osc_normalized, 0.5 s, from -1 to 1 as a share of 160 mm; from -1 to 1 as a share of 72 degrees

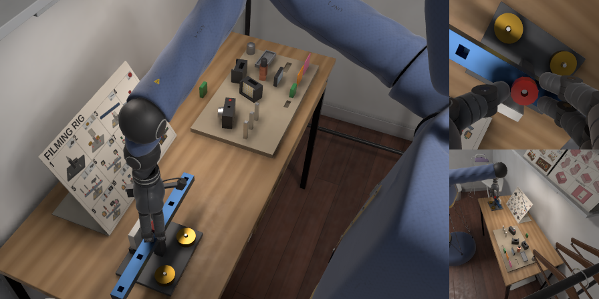R 588 169 146, 0 0 -100, -71 70 0, 32, tips 0 -28 177, 15 26 178, -15 27 178. Base. Camera 21 590 1156, 43 -52 -73, -77 -64 0

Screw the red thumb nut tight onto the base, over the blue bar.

[0.000, 0.008, 0.000, 0.000, 0.001, 0.726, 0.58, 0.000, 0.000, 0.000, 0.000, 0.000, 0.000, 0.000, 0.000, 0.000, 0.000, 0.000, 0.000]
